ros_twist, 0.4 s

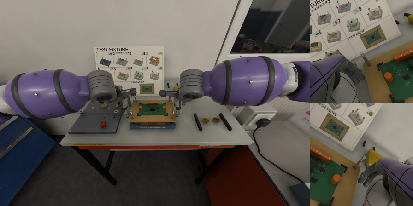R 563 -108 61, 0 -3 -100, 99 -13 0, 55, tips 15 11 124, 24 82 126, 7 82 126, -10 40 66. L 559 132 61, 0 -10 -100, -99 -15 1, 56, tips 14 -11 124, 23 -82 126, 7 -82 126, -10 -40 66. Base. Head 0 40. Camera 200 0 408, 76 0 -65, 0 -100 0

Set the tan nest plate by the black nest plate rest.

right_twist: {linear: {x: -0.002, y: 0.025, z: 0.008}, angular: {x: 0.00, y: -0.02, z: 0.00}}
right_gripper: {position: 0.055}
right_thumb: {thumb_x: 0.000, thumb_y: 0.000, thumb_z: 0.000}
right_index: {index_x: 0.000, index_y: 0.000, index_z: 0.000}
right_middle: {middle_x: 0.000, middle_y: 0.000, middle_z: 0.000}
right_ring: {ring_x: 0.000, ring_y: 0.000, ring_z: 0.000}
left_twist: {linear: {x: 0.002, y: -0.026, z: 0.005}, angular: {x: -0.02, y: 0.00, z: 0.00}}
left_gripper: {position: 0.055}
left_thumb: {thumb_x: 0.000, thumb_y: 0.000, thumb_z: 0.000}
left_index: {index_x: 0.000, index_y: 0.000, index_z: 0.000}
left_middle: {middle_x: 0.000, middle_y: 0.000, middle_z: 0.000}
left_ring: {ring_x: 0.000, ring_y: 0.000, ring_z: 0.000}
cmd_vel: {linear: {x: 0.000, y: 0.000}, angular: {z: 0.000}}
head: {pan: 0.00, tilt: 0.00}
